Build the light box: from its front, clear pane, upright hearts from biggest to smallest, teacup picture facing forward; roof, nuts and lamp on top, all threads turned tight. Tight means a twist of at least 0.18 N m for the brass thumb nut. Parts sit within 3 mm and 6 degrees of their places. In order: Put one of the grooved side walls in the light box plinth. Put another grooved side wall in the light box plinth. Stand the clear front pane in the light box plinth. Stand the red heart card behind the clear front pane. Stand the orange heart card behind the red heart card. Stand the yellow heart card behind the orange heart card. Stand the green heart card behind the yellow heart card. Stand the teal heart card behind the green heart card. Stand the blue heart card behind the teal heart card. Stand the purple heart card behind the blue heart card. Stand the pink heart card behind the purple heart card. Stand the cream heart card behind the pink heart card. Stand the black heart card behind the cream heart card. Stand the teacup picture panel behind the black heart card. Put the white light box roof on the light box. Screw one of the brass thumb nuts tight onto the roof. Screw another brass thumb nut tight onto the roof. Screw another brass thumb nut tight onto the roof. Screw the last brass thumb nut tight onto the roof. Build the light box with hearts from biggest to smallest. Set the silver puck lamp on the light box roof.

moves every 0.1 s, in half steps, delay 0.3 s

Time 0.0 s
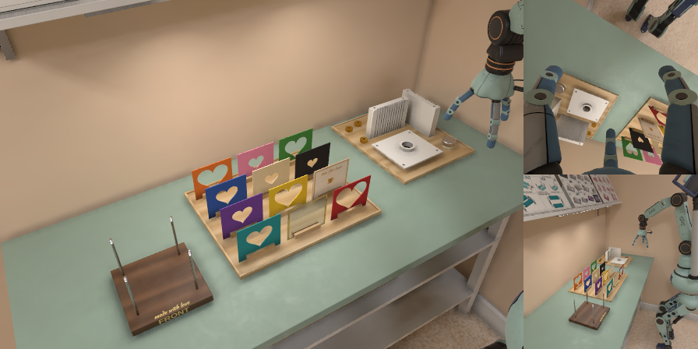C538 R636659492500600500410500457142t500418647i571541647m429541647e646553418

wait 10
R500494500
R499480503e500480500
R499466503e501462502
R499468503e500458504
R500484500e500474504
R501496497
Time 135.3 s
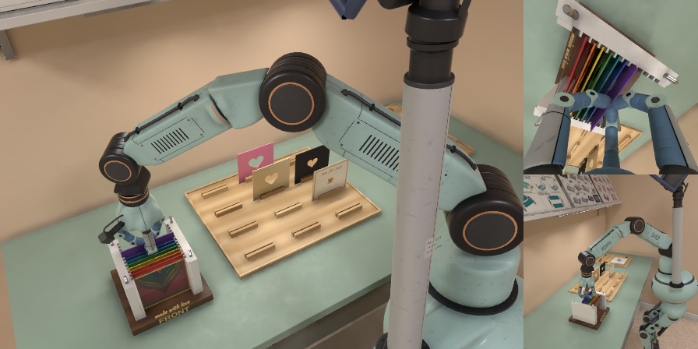C538 R433685421498600505452495588000t500491633i505505632m494505632e513586409

R533440554t500483500i514507500m486507500
R545454575499500498500t500482500i514506500
R554474589t500489500
R557494592t500498499
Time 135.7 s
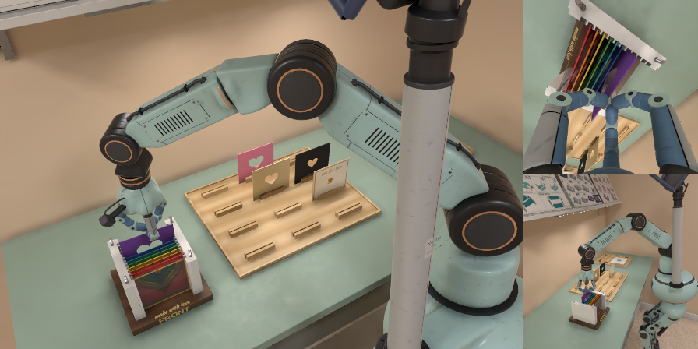C538 R437673427497600505452495588012t500484633i510508632m489508632e518579411

R559506596497500499500
R561514597
R560516597t500501500
R558516594
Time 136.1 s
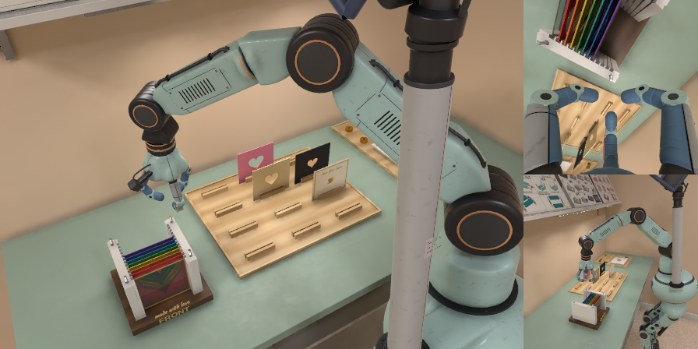C538 R448671444498600504452496588035t500473633i521512632m479513632e524574418

R557516592499498498500
R558516594
R558518594499500498500
R560518593
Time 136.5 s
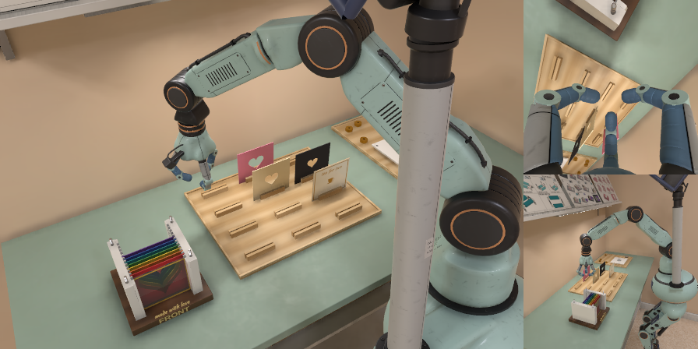C538 R461674465498600503452497588034t500475632i522513632m479513632e530573427

R559518591499500498500
R558518594
R558518594
R558516594500500500500
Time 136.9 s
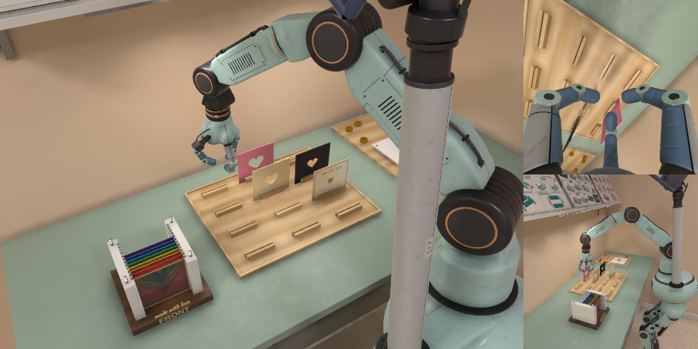C538 R474678485499600501452498587034t500475632i522513632m479513632e535575437

R557516590
R547514576
R535510555
R519506529500498500500
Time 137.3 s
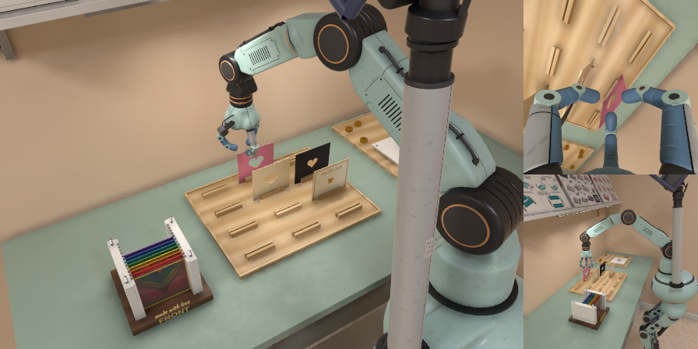C538 R486681506499600500451499587034t500475632i522513632m479513632e540580447

hold
hold
hold
hold
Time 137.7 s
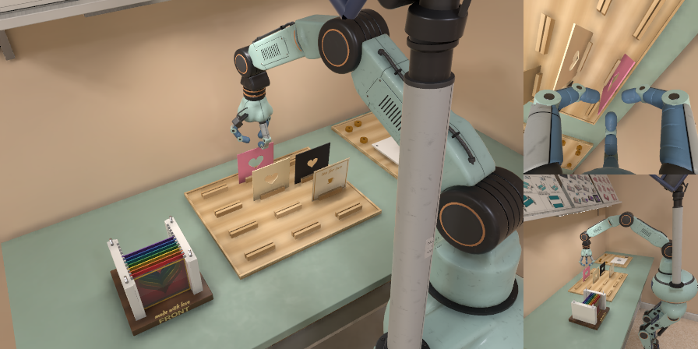C538 R493683516499600500451500587034t500475632i522513632m479513632e543585454

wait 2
R494512507499502498500t500505500i496498500m504497500
R490526512
R491532510i496498500
R496528506t500503500i496498500m503498500
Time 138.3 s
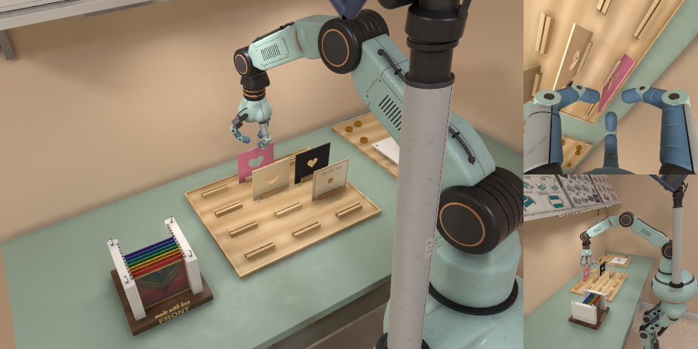C538 R493683516499600500451499587034t500475632i522513632m479513632e542587454

R501526502t500500499i498499499m502499499
R500522500t500503498i495497497m505497497
R500516500t500500499i498499499m502499499
R500506500t500503499i495497498m505497498
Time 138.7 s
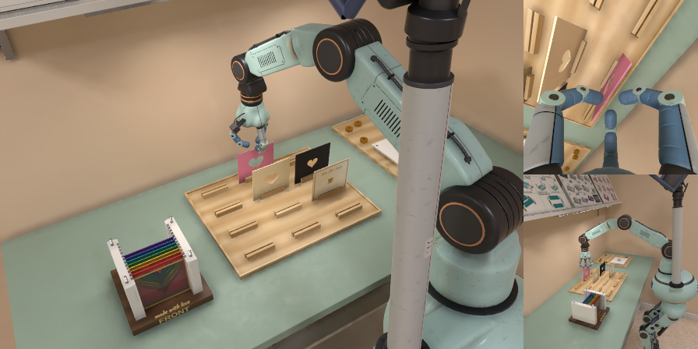C538 R491690518500600500451500587024t500480633i517510632m483510632e540591456

Rt500500501i500500501m500500501
Rt500503499i496498498m504498498
Rt500503501i498499502m502499502
Rt500504501m502499502
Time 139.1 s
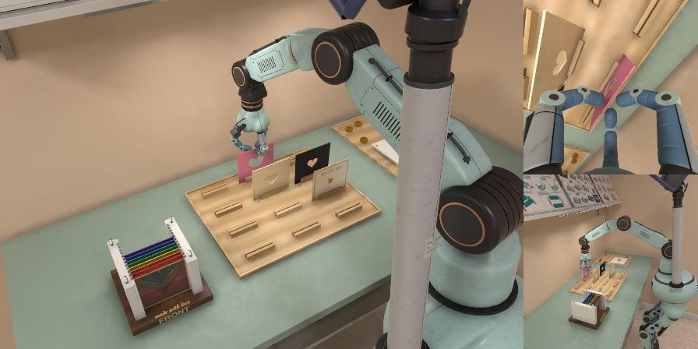C538 R491692518500600500451500587018t500481631i514508631m486508630e540592457

Rt500503502i498499503m501499503
Rt500504501i497498501m503498501
Rt500504500i496497500m504498500
Rt500505500i495497500m505497500
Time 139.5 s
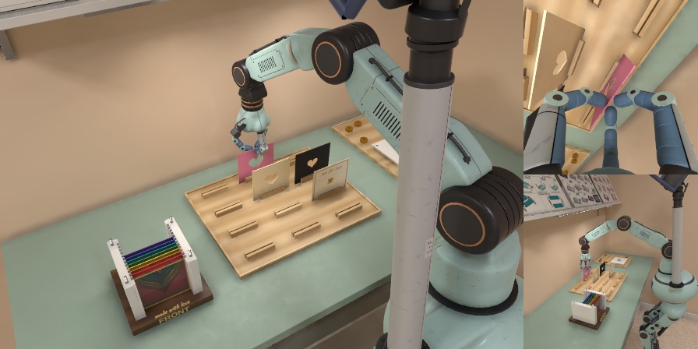C538 R491692518500600500451500587011t500486632i511507632m489507632e540592457

Rt500505500i496497500m504497500
Rt500499500i500500499m504497500
Rt500502498i497498497m503498497
Rt500505496i493496494m506496494
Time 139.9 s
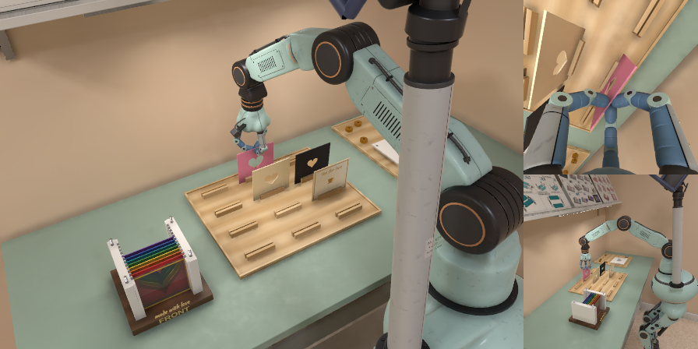C538 R491692518500600500451500587003t500490634i507505634m493505634e540592457

Rt500509494i489494492m509494491
Ri489494492m510494491
hold
Rt500508495
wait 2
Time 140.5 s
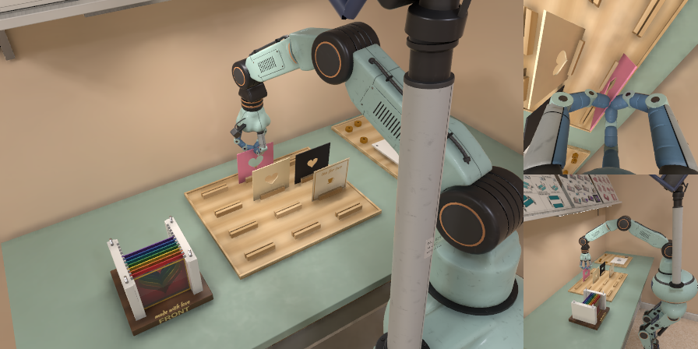C538 R491692518500600500451500587000t500490632i505504632m494504632e540592457

R500476500
R499450498i491493492
R494428489
R485418478
R471418457
R463428439
